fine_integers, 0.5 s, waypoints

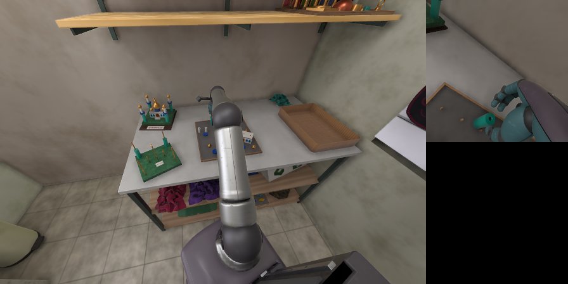R 746 -269 909, 0 0 -100, 94 -33 0, 31, tips 15 24 125, 24 70 125, 6 70 126, -10 40 66, -21 39 59. Base. Camera 15 114 1466, 62 -33 -71, -47 -88 0
74622,-26861,90910,-25584,-18214,22,3149,1487,2370,12457,2384,7000,12522,586,7037,12553,-999,4006,6577,-2132,3893,5920,0,0,0

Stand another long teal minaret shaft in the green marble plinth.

74643,-26885,88654,-25605,-18186,31,3157,1476,2386,12456,2379,6982,12519,586,7027,12553,-1003,4012,6596,-2101,3894,5919,-4,18,0
